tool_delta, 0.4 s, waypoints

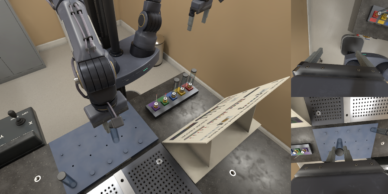R -110 480 280, 0 100 0, -82 0 -58, 25. L 264 425 848, 0 100 0, -74 0 -67, 110. Base. Camera 664, 0 77 64, 100 0 0

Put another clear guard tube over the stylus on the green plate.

R470364466500500500475 L500500500500500500500 B500500500
